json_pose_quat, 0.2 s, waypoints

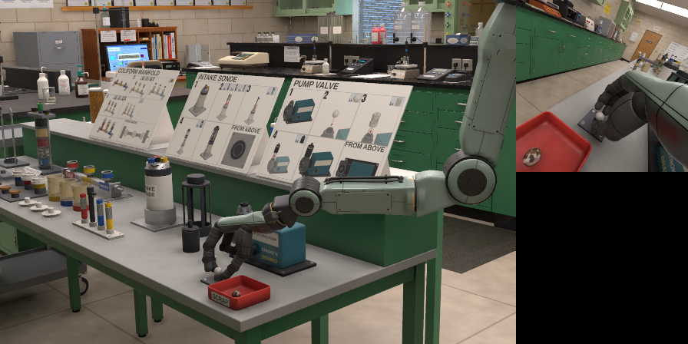R 614 297 33, 25 30 -92, 96 6 28, 23, tips 20 35 149, 31 77 150, 8 77 150, -13 48 80. Base. Camera -403 1423 578, 61 -76 -21, -78 -62 -2
{"arm": {"position": [0.614, 0.297, 0.033], "rotation": [0.009, -0.657, -0.726, -0.201], "gripper": 0.023, "thumb": [0.020, 0.035, 0.149], "index": [0.031, 0.077, 0.150], "middle": [0.008, 0.077, 0.150], "ring": [-0.013, 0.048, 0.080]}, "base": [0.000, 0.000, 0.000]}

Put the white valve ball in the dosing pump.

{"arm": {"position": [0.614, 0.296, 0.033], "rotation": [0.014, -0.661, -0.724, -0.197], "gripper": 0.011, "thumb": [0.020, 0.041, 0.149], "index": [0.031, 0.070, 0.150], "middle": [0.008, 0.069, 0.150], "ring": [-0.013, 0.049, 0.079]}}
